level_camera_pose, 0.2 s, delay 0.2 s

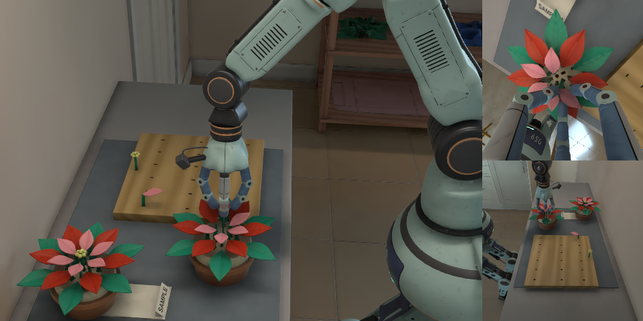R -15 823 987, -1 98 -17, 2 17 98, 23, tips 0 -16 148, 19 12 147, -18 11 147. Base. Camera 976, 1 59 81, 100 -2 0
R496706497499598483502517598023t500500500i500500500m500500500 B500500500

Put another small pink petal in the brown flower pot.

R496707496498600493498507600019t500499500i497500499m503499499
